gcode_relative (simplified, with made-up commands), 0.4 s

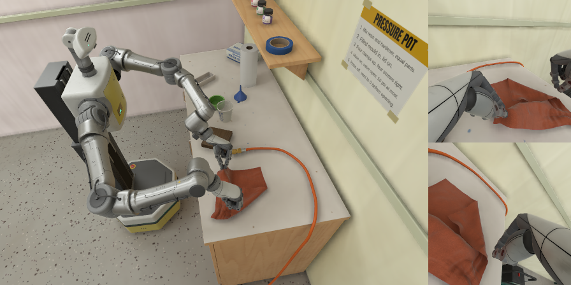R 627 -613 77, -1 -22 -98, 98 -17 3, 0, tips 17 44 134, 18 59 136, 6 47 79, -11 43 70. L 621 -415 78, -1 -57 -82, -100 6 -3, 0, tips 17 -40 137, 18 -55 135, 7 -49 67, -11 -47 60. Camera 572 -1055 984, 1 65 -76, 99 -10 -7

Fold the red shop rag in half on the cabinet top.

T1 G91 G1 X-0.3 Y-0.6 Z0.1
T1 M100 (thumb) 1.6 14.7 -5.9
T1 M100 (index) 2.7 -15.1 -5.5
T1 M100 (middle) 0.1 -0.1 -3.3
T1 M100 (ring) 0.0 0.0 -3.3
T2 G91 G1 X0.1 Y-0.3 Z0.8
T2 M100 (thumb) 0.0 -0.1 0.1
T2 M100 (index) 0.7 0.9 0.3
T2 M100 (middle) 0.0 1.0 1.1
